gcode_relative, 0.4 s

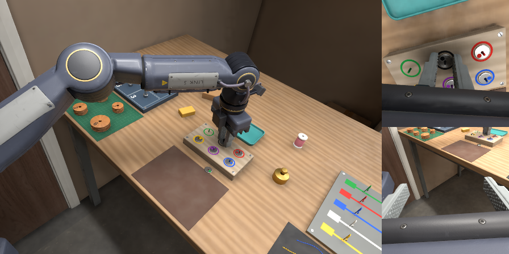R 463 -26 147, -20 94 -26, 98 22 2, 110. L 571 556 38, 6 4 -100, 57 -82 0, 21. Camera 471 54 536, 0 73 -69, 99 11 12

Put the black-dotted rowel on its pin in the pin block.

T2 G91 G1 X0.0 Y0.0 Z0.0 A0.0 B0.0 C0.0 S32.9
